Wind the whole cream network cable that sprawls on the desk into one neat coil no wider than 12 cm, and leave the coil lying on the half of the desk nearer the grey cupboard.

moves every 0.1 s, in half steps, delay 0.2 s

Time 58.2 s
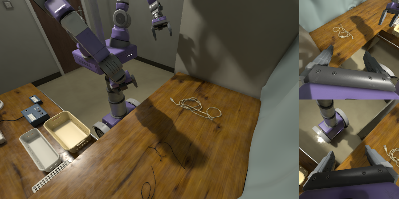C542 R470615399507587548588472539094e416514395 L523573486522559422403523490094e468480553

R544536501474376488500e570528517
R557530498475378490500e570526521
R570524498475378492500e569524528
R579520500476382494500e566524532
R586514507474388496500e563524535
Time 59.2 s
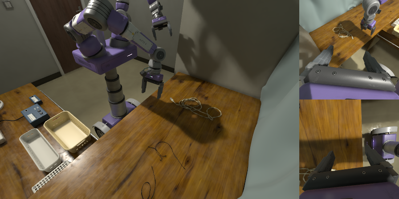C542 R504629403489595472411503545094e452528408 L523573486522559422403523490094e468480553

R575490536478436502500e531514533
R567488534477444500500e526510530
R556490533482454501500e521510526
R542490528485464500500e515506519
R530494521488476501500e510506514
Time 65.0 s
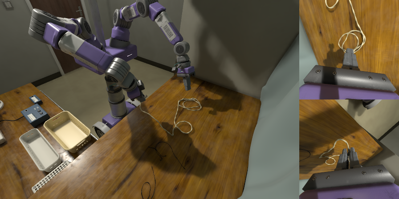C542 R491614377533587537479469593011e408535384 L558624407526590465452543577000e497528471

hold
R500500500500500500500 L504500499499500498500
R500500500 L500500500
L500500500
L502506501
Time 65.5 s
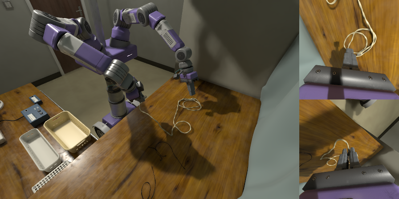C542 R491614377533587538480467592011e408536384 L563627402531588465461546580000e497538467

L502514499
L502518499
L502518499
L502516499498500499500
L502516499
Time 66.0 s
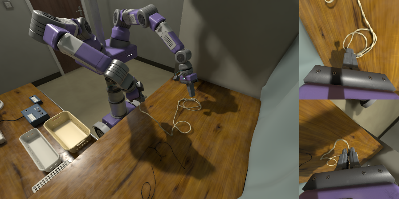C542 R491614377533587538480467592011e408536384 L563630402531588465461546580000e497540467

L502518501
L502520499
L502528499
L500538500
L500540500
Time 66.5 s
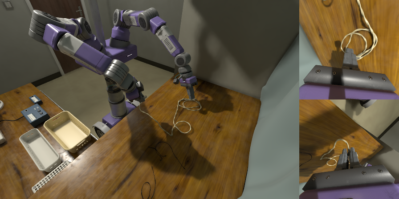C542 R491614377533587538480467592011e408536384 L564635402532588464461547579000e498544467

L500534500
L500526500
L500520500
L500510500
L500504500
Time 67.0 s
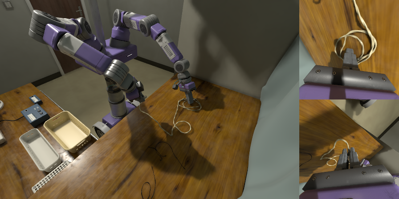C542 R491614377533587538480467592011e408536384 L563644402532588464461547579000e499552467

hold
hold
R462500504509524510500 L486502516511500510500
R423500507518550522500 L472504534521500517500
R404498504521560526500 L463504543526500520500
R405498502523560525500 L463504543526500522500
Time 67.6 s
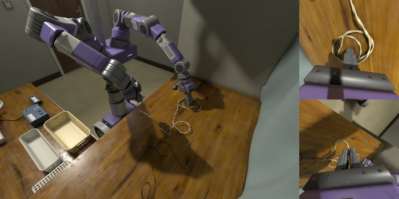C542 R485614377533587537494463593011e406534384 L562646404527591468459541582000e499553467

R408500497524562527500 L467504542524500523500
R411502490522562529500 L467504540524500521540
R414500481522564529500e463472518 L465504542524500521540
R420500471522564529500 L465504540524500521540
R432500460522566529500 L467502540516500514540
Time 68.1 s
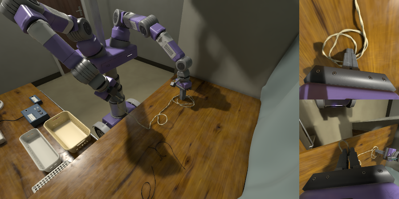C542 R463614377533587536548452573011e391521389 L553646414511599488454516587000e499552466

R442500451522566529500 L469502539508500506540
R447504448520566530500 L467502540502500501540
R452508449518566528500 L468500537500500500540
R455510447518566528500 L479500522500500500537
R454512444516566529500
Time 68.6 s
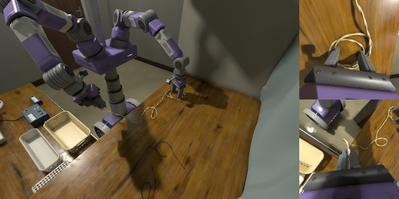C542 R444614366530589534591462518011e387518391 L544647425500600500453500588057e497546466

R453514438514568529500 L500502500
R448516435512566530500
R444518434509560527500
R443520430502550522500 L500500500500500500490
R442522428496532517500e498540484 L500500500500500500490
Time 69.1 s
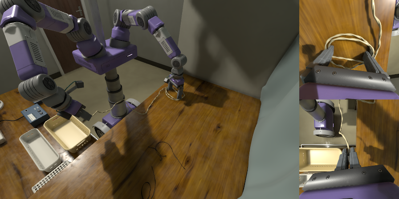C542 R430618348525592529587492451011e390521389 L542647428500600500453500588092e496542465

R440522429491516515500 L500500500501500502490
R438524429488508516500
R438524429484504517500 L500500500500500500490
R440526429480504518500 L500500500500500500490
R438528427478504520500 L500500500500500500490
